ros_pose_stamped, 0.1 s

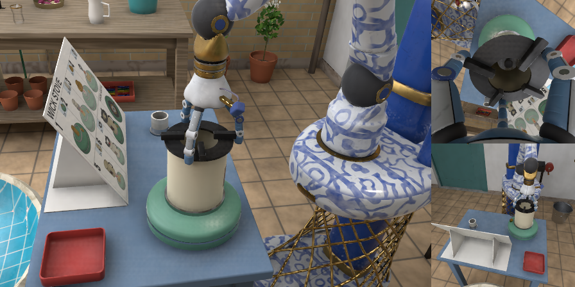R 448 -81 948, 0 0 -100, 89 -46 0, 133, tips 0 -70 149, 67 37 147, -66 37 147. Base. Camera 849 486 1424, -49 -65 -58, -83 56 7
pose: {position: {x: 0.4483, y: -0.0808, z: 0.9477}, orientation: {x: -0.854, y: -0.520, z: 0.001, w: 0.002}}
gripper: {position: 0.1326}
thumb: {thumb_x: 0.0000, thumb_y: -0.0699, thumb_z: 0.1485}
index: {index_x: 0.0675, index_y: 0.0375, index_z: 0.1465}
middle: {middle_x: -0.0664, middle_y: 0.0365, middle_z: 0.1469}
base: {forward: 0.0000, left: 0.0000, turn_left: 0.000}

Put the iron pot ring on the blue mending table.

pose: {position: {x: 0.4476, y: -0.0814, z: 0.9754}, orientation: {x: -0.854, y: -0.520, z: 0.000, w: 0.002}}
gripper: {position: 0.1179}
thumb: {thumb_x: 0.0000, thumb_y: -0.0458, thumb_z: 0.1500}
index: {index_x: 0.0246, index_y: 0.0146, index_z: 0.1474}
middle: {middle_x: -0.0240, middle_y: 0.0146, middle_z: 0.1477}
base: {forward: 0.0001, left: 0.0001, turn_left: 0.000}
